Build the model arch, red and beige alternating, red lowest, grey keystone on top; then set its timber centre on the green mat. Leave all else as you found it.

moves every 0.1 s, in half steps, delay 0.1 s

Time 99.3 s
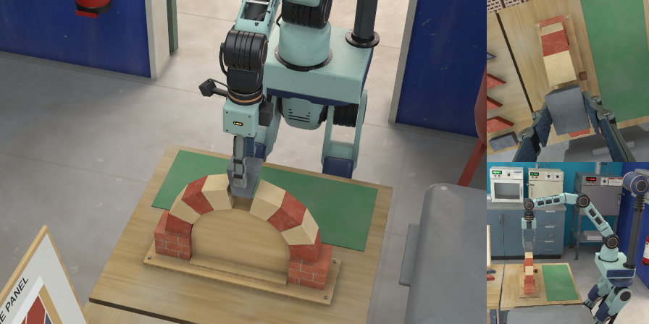C543 R504775539501600500526499597049e525698624

R500514500
R500528500
R498536500
R498530500
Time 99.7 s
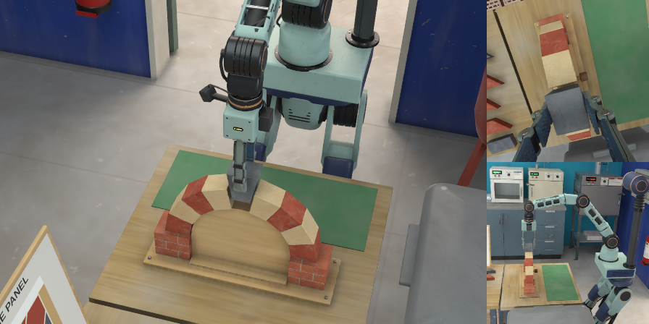C543 R504780539501600500526499597049e524698624

R500524502
R500514500
R500508500502500500500
hold
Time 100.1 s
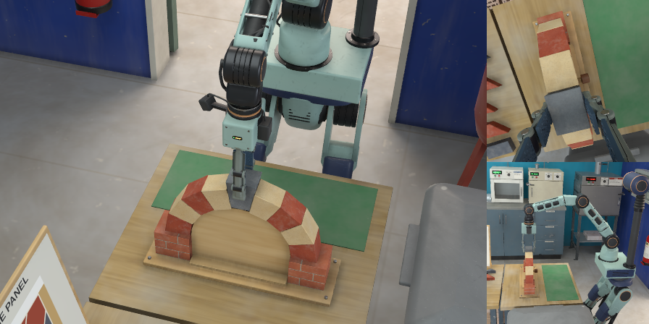C543 R504784539500600501526499597049e524699623

R502498500500500500500
hold
R502500502500500500519
hold
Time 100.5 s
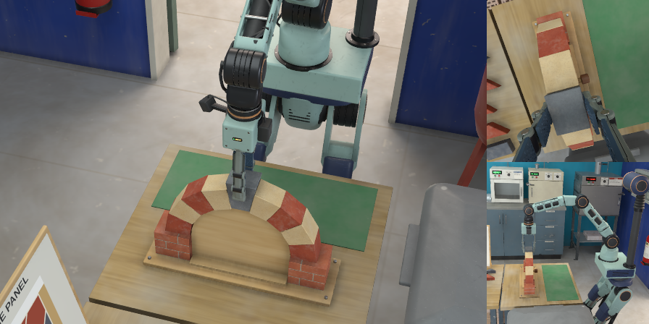C543 R504785539500600501526499596049e524699623

hold
hold
R498500500
hold
R500498500
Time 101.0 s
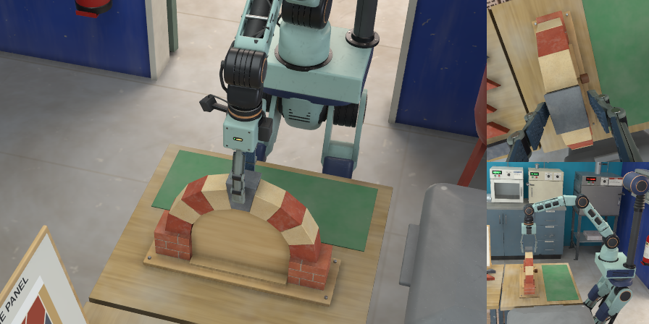C543 R504784539500600501526499597068e524699623

R500482500495502505500
R500462498489506510500
R500440502482510515500
R501432506479512518500
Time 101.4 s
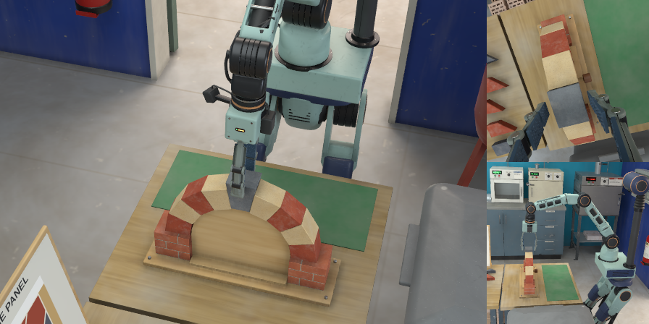C543 R504779539495600496529505596068e526696625

R504438513475512520500
R507450519475514522500
R513468530475514522500
R517488540475514522500
